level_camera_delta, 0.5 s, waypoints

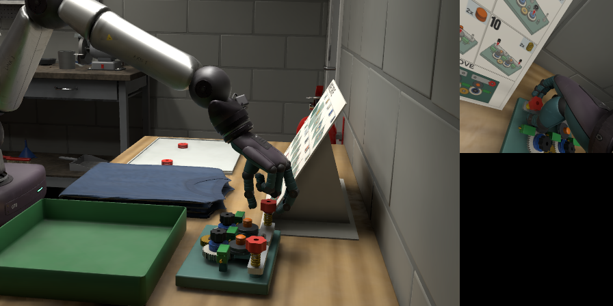R 74 331 969, -2 100 0, 94 2 -34, 38, tips 15 20 125, 24 73 125, 6 74 125, -10 39 64, -21 39 58. Base. Camera 412, 0 24 97, 100 -2 0

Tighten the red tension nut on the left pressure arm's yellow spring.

R501495496501407498499t500500500i500500500m500500500r500501502l500500501
